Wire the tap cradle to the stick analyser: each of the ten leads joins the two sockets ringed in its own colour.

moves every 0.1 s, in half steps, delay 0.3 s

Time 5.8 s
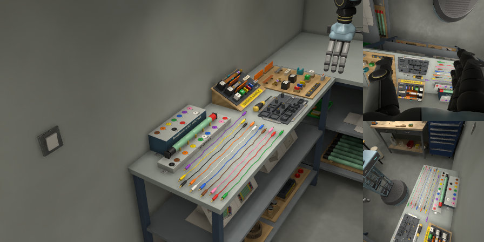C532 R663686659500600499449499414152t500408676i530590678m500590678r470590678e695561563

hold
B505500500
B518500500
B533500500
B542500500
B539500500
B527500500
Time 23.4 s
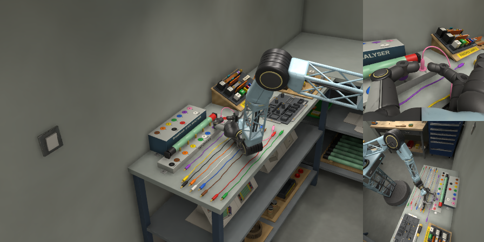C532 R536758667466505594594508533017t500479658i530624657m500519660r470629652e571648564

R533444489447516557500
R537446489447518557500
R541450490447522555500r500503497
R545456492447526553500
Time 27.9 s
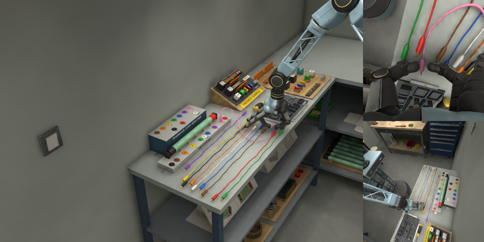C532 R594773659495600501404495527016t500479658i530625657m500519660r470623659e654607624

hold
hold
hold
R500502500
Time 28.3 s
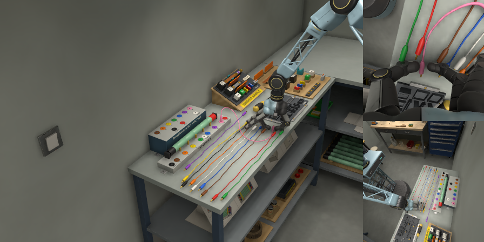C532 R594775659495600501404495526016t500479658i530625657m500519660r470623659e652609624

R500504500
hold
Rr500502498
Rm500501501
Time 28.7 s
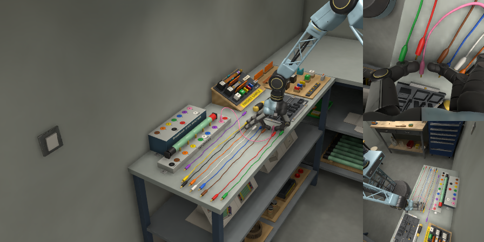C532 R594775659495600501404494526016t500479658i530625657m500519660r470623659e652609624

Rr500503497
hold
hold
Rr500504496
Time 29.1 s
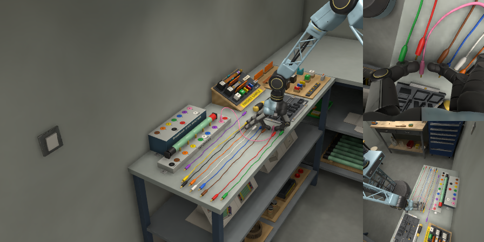C532 R594775659495600502404494526016t500479658i530625657m500519660r470622659e652609624

Rt500502500m500498500r500503497
R500498500t500505500m500495500r500502498
R500496500m500495500
R500496500t500504500m500495500
Rt500503500m500495500
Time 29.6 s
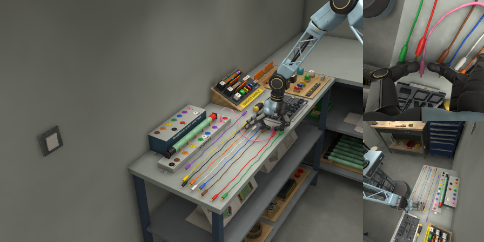C532 R594775659495600502404494526016t500479658i530625657m500519660r470623659e652609624

Rt500503500m500495500
Rt500500499m500498499
Rt500502498i500497502m500496497r500501499
R500498500t500503498i500496504m500494497
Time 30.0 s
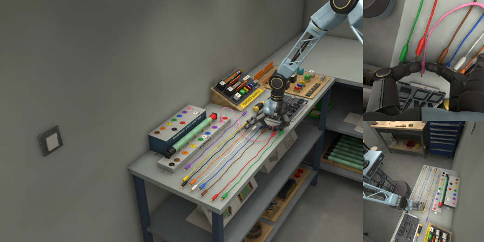C532 R594774659495600501404494526006t500484658i530625657m500513660r470622660e653609624

R500488500i500495504r500500499
R500476500i500496504r500500499
R500460500t500504498i500496503m500494497r500501499
R500458498t500505497i500497502m500493496r500502498
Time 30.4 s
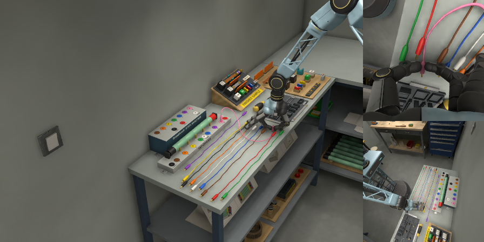C532 R594774659495600501404495526004t500484658i530622659m500512660r470620661e653609624

R500472498m500492496
R500490500t500506497i500497502r500503498
Ri500497502m500491495r500503497
hold
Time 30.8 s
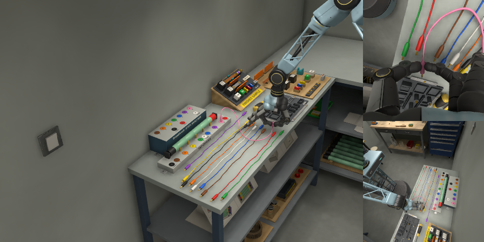C532 R594768659495600502404494526004t500484658i530617663m500511660r470616664e655604622

R502496500t500507496i500497502m500489494r500500499
R501476508503500506500t500508496m500488493r500495504
R502450520509502515500
R502422542518502528500i500498502m500487492r500494504
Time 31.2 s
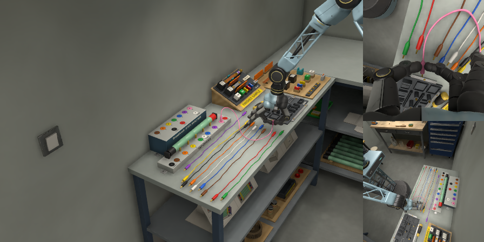C532 R594766659495600501404494526004t500484658i530614665m500511660r470617663e655603621

R500408562524504540500t500509495i500497502m500486492r500497502
R497406580526506547500
R494408586526508551500t500510495i500497501m500484491r500498501
R488414589524512550500
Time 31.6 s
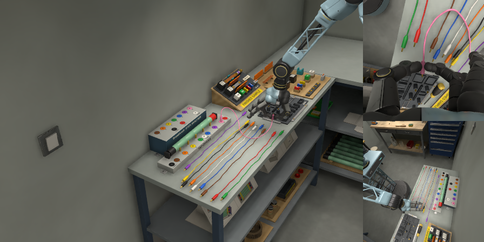C532 R594757663485599508405484527003t500484658i530612667m500511660r470612667e662597618

R484418589520514550500t500511494i500499501m500483490r500497502
R476422590518514550500t500511493i500499501m500482489r500498501
R472424592513516553500
R462426591509518555500t500512493i500497502m500481488r500497501
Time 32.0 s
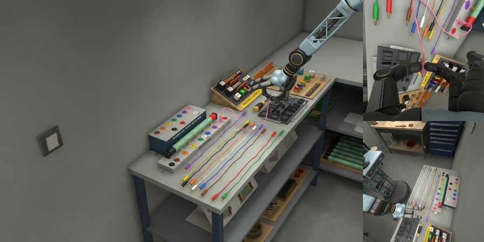C532 R592738681456586526418449526003t500485658i530608669m500512661r470609669e683592616

R453426592505520555500t500512492m500480487r500498501
R440430589499518554500
R428436584495518556500t500513492i500498501m500479486r500498502
R415446573489518555500
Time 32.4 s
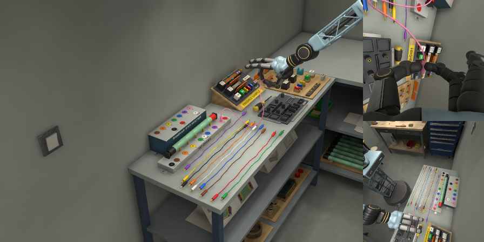C532 R585722699433563540443423528003t500485658i530607670m500512661r470606670e703601623

R398456559485518553500t500514491i500497501m500478485r500497502
R380472537481516553500i500497501m500477484r500497501
R374488519477514550500
R372508496472512548500t500515490i500498501m500476483r500498501
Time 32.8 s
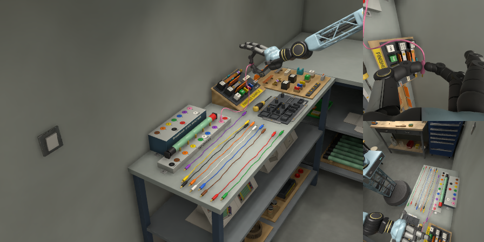C532 R571708716421538547478410537003t500485658i530604671m500512661r470604672e712622634

R372520476470510547500
R375534459466508545500t500516489i500498502m500474482r500498501
R380544451464506543500
R387550441462506541500t500517489i500497502m500473481r500497501
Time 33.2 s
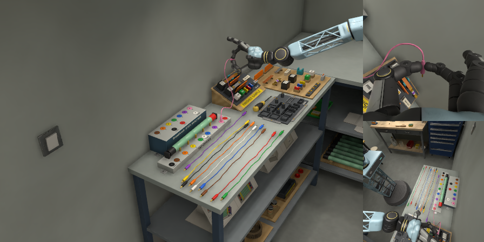C532 R547704722416519551512416552003t500485658i530601673m500512661r470601673e702643644

R392558434460504541500
R400560431458504538500t500518488i500497501m500472479r500498501
R406564427457502536500
R411566424457502534500i500498501r500498501
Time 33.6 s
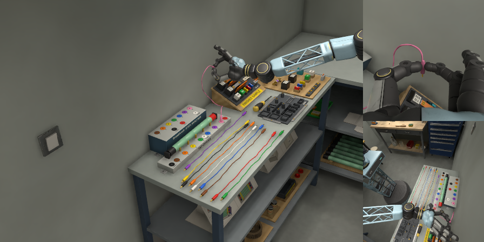C532 R523711713415508552537439570003t500485658i530599674m500512661r470599674e688668650

R417572424457500532500
R432566436463500527500
R450554449472500520500
R471538467483500512500e471542483
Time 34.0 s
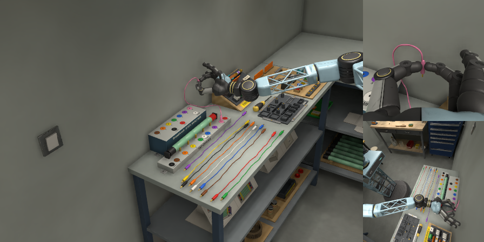C532 R504724699415502553550474582003t500485658i530596676m500512661r470597675e674694648

R484528480e478508494
R493514491
R497508494
hold
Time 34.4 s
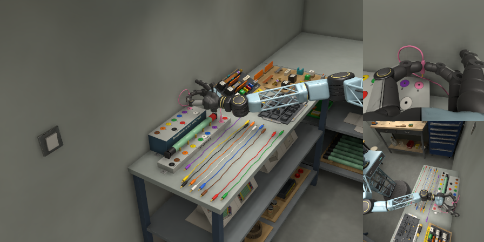C532 R493735688415501552552499585003t500485658i530595676m500512661r470596675e665712643

hold
hold
R502510500e500498500
R504520500e498498500
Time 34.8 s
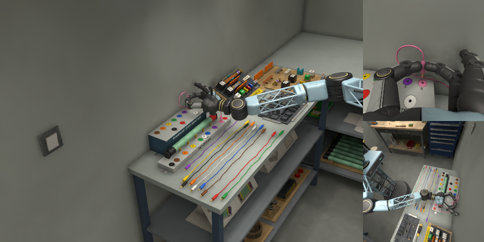C532 R492737687415501552552500585003t500485658i530595676m500512661r470596675e664712643

R504524500e496494502
R502522500e494494501
R502516500
R500510500t500519487i500499500m500470478r500499501
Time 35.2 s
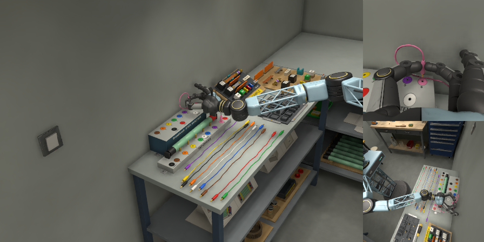C532 R492739687415501552552500585003t500485658i530595676m500512661r470596675e663711643

R500508500
R500506500
hold
R500502500
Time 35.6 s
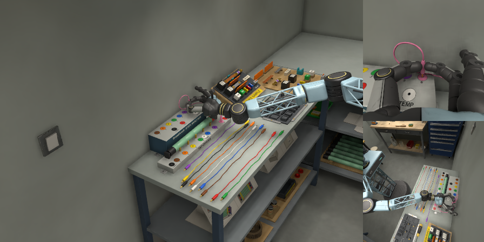C532 R492743687415501552552500585003t500485658i530595676m500512661r470596676e663711643

R500502500
hold
hold
R500504500
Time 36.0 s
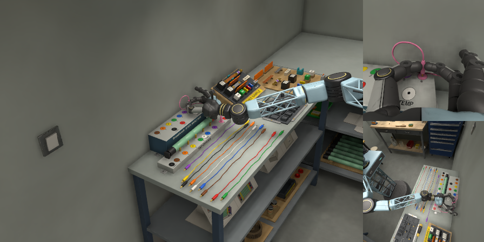C532 R492744687415501552552500585003t500485658i530594676m500511661r470595676e663712643

R500510500e494492501
R500518500e492488501
R500522500e490490501
R500522498e492498499
R500522498
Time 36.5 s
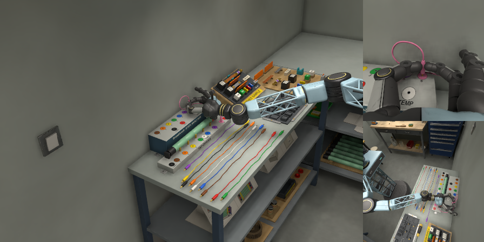C532 R492744687415501552552500585003t500485658i530594676m500511661r470595676e662711643

R500520500
hold
hold
hold
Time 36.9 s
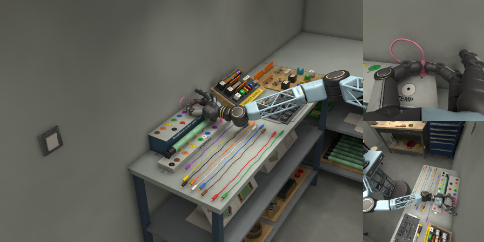C532 R492747687415500552552500585003t500485658i530594676m500511661r470595676e661710643

hold
R500506500
R500498500
R500496500
hold
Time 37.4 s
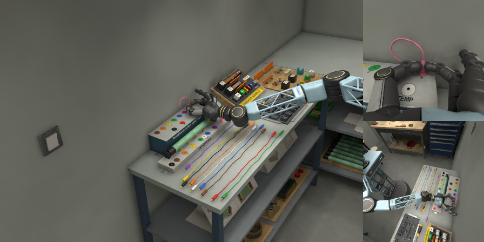C532 R493747687415500552552500585003t500485658i530594676m500511661r470595676e661710643

hold
Rt500517488i500503499m500473480r500503499
Rt500508494i500514493m500486489r500514492
R500498500t500497499i500519489m500502497r500520489
Rt500492501i500521487m500509499r500525483
Rt500492501i500518487m500510500r500515489
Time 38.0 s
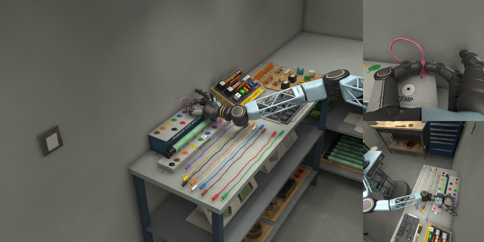C532 R492747687415501552552500585003t500485658i530596676m500511661r470597676e661709644

Rt500494500i500512491r500509492
Rt500498499m500502500r500505496
Rr500505496
Rm500499500r500503497
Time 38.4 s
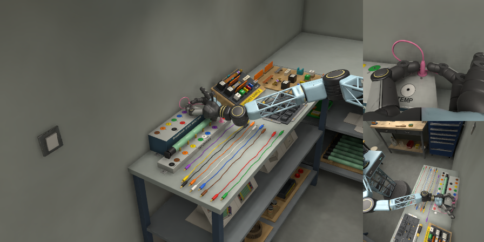C532 R493746687415501552552500585017t500479659i530622660m500519660r470620661e661709644

R500502498
Rr500502498
hold
R506500497
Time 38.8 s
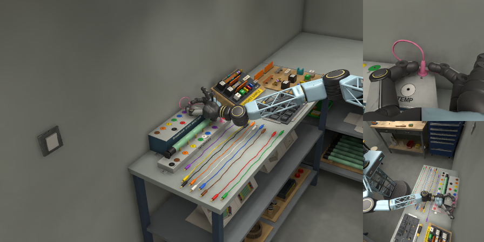C532 R492746687415501552552500585019t500478657i530625657m500520660r470623659e661709644

R513500491
R523492486
R530482483
R530466485505500494500
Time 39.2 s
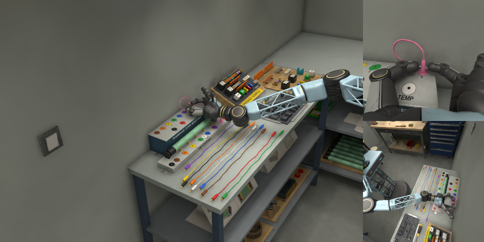C532 R493747686415501552552500585019t500478657i530625657m500520660r470623659e662709644

R523452490513500485500
R525444494522498474500e518402520
R534446499530498463500e524392518
R542454502532496459500e531394515
